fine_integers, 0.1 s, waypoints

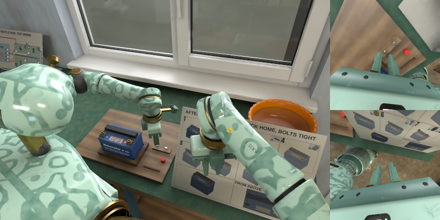R 401 -263 228, 0 -1 -100, 63 -77 1, 21. L 502 31 73, 1 0 -100, -72 -69 0, 18. Base. Camera 56 -415 772, 57 49 -66, 60 -80 -8
40145,-26278,22806,29524,10553,0,2104,50217,3090,7266,-28909,12270,-117,1759,0,0,0

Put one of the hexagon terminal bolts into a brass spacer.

40156,-26258,22802,29569,10572,159,2104,50287,3177,5339,-28935,12339,-77,1759,21,31,-9
